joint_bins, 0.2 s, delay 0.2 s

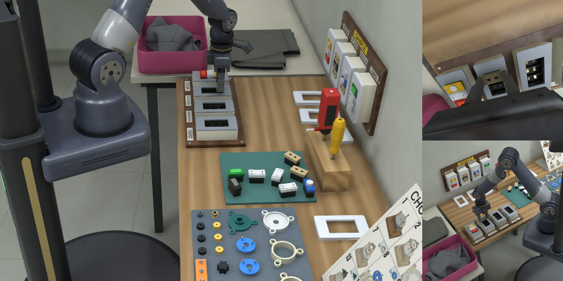R joints -15 45 93 0 42 39, 479 114 71, -1 0 -100, -41 -91 0, 43. Torso joints 533. Base. Camera -271 -1237 943, 38 72 -58, 89 -46 2

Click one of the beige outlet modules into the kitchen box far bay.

128 129 128 128 127 128 76 128 128 128 128
